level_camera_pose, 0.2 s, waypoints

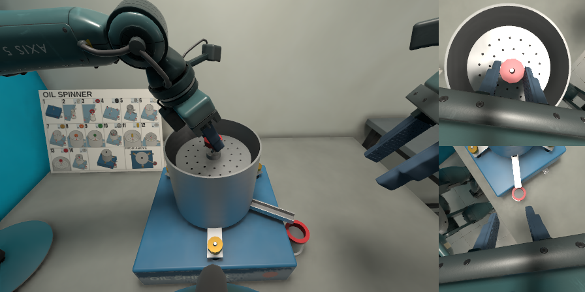R 226 171 175, -33 94 11, 32 0 95, 44. L -15 213 295, 37 90 23, 53 0 -85, 36. Base. Head -2 38. Camera 494, 0 62 79, 100 0 0
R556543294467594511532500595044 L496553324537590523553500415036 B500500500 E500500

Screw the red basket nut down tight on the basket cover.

R556543294467594511531500595044 L496557324538590524552500415025
